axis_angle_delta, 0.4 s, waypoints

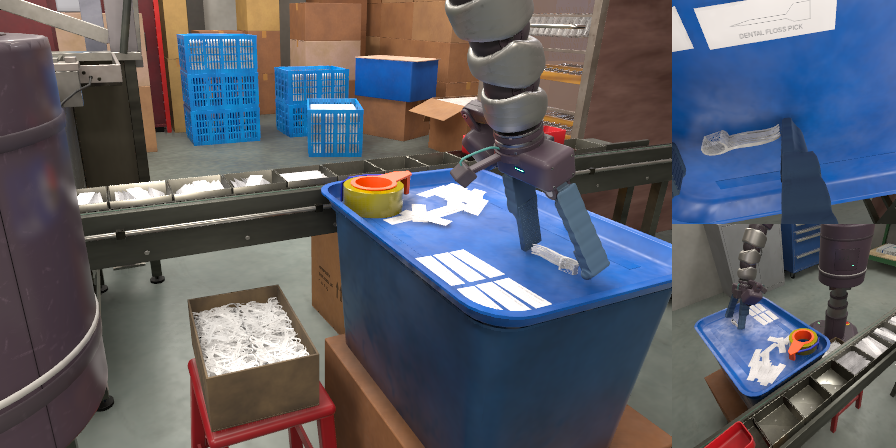R 577 -507 734, 35 -21 -91, 65 76 7, 104. Camera -233 -494 1056, 86 34 -37, 37 -93 1

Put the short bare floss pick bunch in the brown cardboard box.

position: 0.0 0.0 0.0; rotation: 0.75 0.65 -0.10 0.1; gripper: 7.6
